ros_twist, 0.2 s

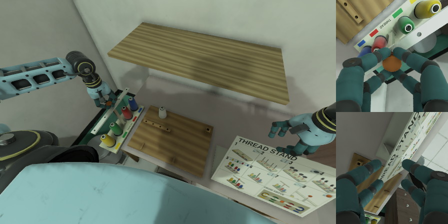R 360 -300 335, 0 -1 -100, -91 -41 0, 29, tips 19 -23 131, 19 23 131, -19 23 131, -19 -23 131. L 361 403 251, 0 -1 -100, -75 66 -1, 2, tips 19 9 130, 19 -10 130, -19 -6 130, -19 7 130. Base. Head 18 58. Camera 118 22 729, 50 16 -85, 31 -95 0

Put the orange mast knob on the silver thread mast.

right_twist: {linear: {x: 0.000, y: 0.000, z: 0.000}, angular: {x: 0.00, y: 0.00, z: 0.00}}
right_gripper: {position: 0.030}
right_thumb: {thumb_x: 0.000, thumb_y: 0.000, thumb_z: 0.000}
right_index: {index_x: 0.000, index_y: 0.000, index_z: 0.000}
right_middle: {middle_x: 0.000, middle_y: 0.000, middle_z: 0.000}
right_ring: {ring_x: 0.000, ring_y: 0.000, ring_z: 0.000}
left_twist: {linear: {x: -0.002, y: -0.006, z: -0.028}, angular: {x: 0.00, y: 0.00, z: 0.00}}
left_gripper: {position: 0.000}
left_thumb: {thumb_x: 0.000, thumb_y: 0.000, thumb_z: 0.000}
left_index: {index_x: 0.000, index_y: 0.000, index_z: 0.000}
left_middle: {middle_x: 0.000, middle_y: 0.000, middle_z: 0.000}
left_ring: {ring_x: 0.000, ring_y: 0.000, ring_z: 0.000}
cmd_vel: {linear: {x: 0.000, y: 0.000}, angular: {z: 0.00}}
head: {pan: 0.00, tilt: 0.00}
